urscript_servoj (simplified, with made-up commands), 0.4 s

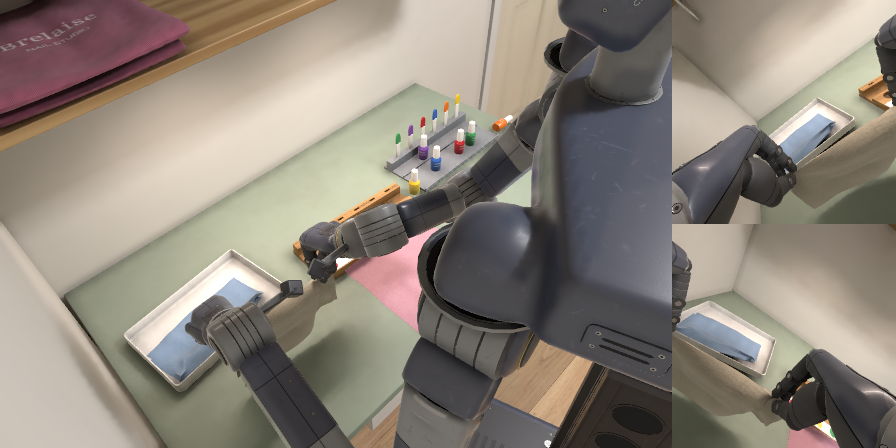R joints -4 32 -65 102 -16 -106 79, 422 36 164, 16 3 -99, 95 -28 14, 0, tips 15 31 125, 23 45 124, 6 44 123, -10 43 56, -22 42 51. L joints 81 41 -88 111 43 -62 6, 477 223 163, 12 -11 -99, -95 29 -14, 0, tips 17 -35 123, 24 -46 124, 5 -41 122, -10 -43 56, -22 -42 51. Torso joints 616. Base. Camera 25 518 895, 41 -58 -70, -86 -51 -8
right: servoj([-0.0647, 0.5576, -1.1343, 1.7790, -0.2874, -1.8568, 1.3818])
right: rq_move(255)
right: set_thumb([0.015, 0.031, 0.125])
right: set_index([0.023, 0.045, 0.124])
right: set_middle([0.006, 0.044, 0.123])
right: set_ring([-0.010, 0.043, 0.056])
right: set_little([-0.022, 0.042, 0.051])
left: servoj([1.4171, 0.7113, -1.5314, 1.9377, 0.7491, -1.0790, 0.0974])
left: rq_move(255)
left: set_thumb([0.017, -0.035, 0.123])
left: set_index([0.024, -0.046, 0.124])
left: set_middle([0.005, -0.041, 0.122])
left: set_ring([-0.010, -0.043, 0.056])
left: set_little([-0.022, -0.042, 0.051])
set_torso([0.616])
set_base([0.000, 0.000, 0.0000])

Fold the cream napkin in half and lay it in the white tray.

right: servoj([-0.0531, 0.5736, -1.1221, 1.7560, -0.2709, -1.8224, 1.3598])
right: set_thumb([0.019, 0.068, 0.107])
right: set_index([0.018, 0.032, 0.117])
right: set_middle([0.004, 0.031, 0.115])
right: set_little([-0.021, 0.041, 0.051])
left: servoj([1.3698, 0.7176, -1.4998, 1.9054, 0.7410, -1.0698, 0.1139])
left: set_thumb([0.019, -0.065, 0.109])
left: set_index([0.018, -0.031, 0.116])
left: set_middle([0.004, -0.031, 0.115])
left: set_little([-0.021, -0.041, 0.052])
